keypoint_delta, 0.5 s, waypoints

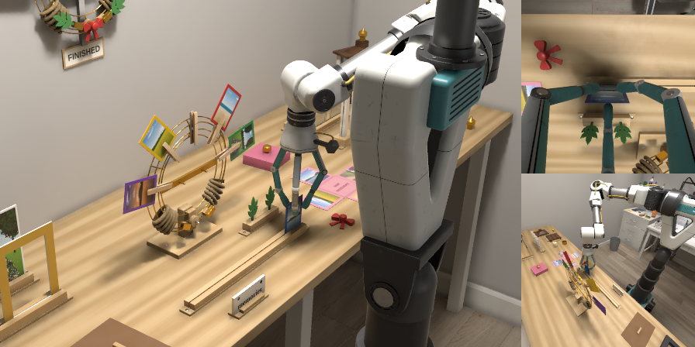R 96 856 1520, -1 100 1, -92 -1 -40, 30, tips 0 -22 200, 19 11 199, -18 11 200. Base. Camera 938, 1 46 89, 100 -2 0

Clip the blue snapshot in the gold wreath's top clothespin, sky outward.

R499508501494500497505500503t500505500i496498500m504497500 B500500500
